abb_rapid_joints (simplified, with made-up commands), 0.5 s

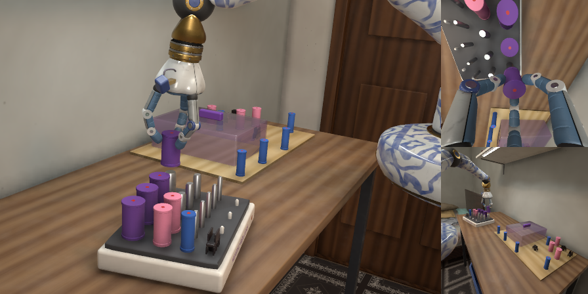R joints -52 56 -21 57 18 62 51, 539 424 166, 11 6 -99, 95 -30 9, 33, tips 0 -25 146, 21 11 146, -21 12 146. Torso joints 543. Base. Camera 36 1164 445, 45 -84 -31, -87 -49 6
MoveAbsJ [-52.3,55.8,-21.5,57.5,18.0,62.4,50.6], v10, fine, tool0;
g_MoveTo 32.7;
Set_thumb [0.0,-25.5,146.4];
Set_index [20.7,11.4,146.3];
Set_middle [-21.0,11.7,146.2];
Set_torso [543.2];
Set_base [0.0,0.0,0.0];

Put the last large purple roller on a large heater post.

MoveAbsJ [-52.1,57.1,-21.2,57.1,18.1,62.0,50.6], v30, fine, tool0;
g_MoveTo 18.1;
Set_thumb [0.0,-14.2,142.0];
Set_index [8.3,3.0,140.3];
Set_middle [-7.9,3.2,140.2];
Set_base [0.2,0.1,0.0];
